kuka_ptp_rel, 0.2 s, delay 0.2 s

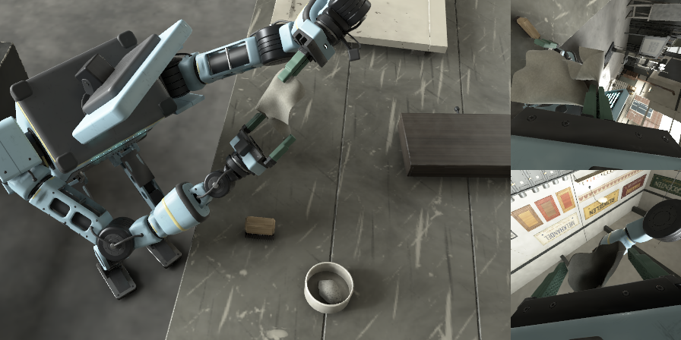R joints 97 -17 -56 77 -10 10 -126, 489 299 310, 9 82 56, -97 20 -13, 110. L joints 160 41 -65 45 141 -113 47, 503 299 484, 0 -86 -52, 0 -52 86, 2. Torso joints 262. Camera 1145 -325 1347, -45 38 -80, 63 77 1

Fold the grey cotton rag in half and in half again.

R: PTP_REL {A1 0.35, A2 -0.35, A3 0.17, A4 -0.96, A5 0.00, A6 0.45, A7 0.06}
R: GRIP(95.0)
L: GRIP(0.0)
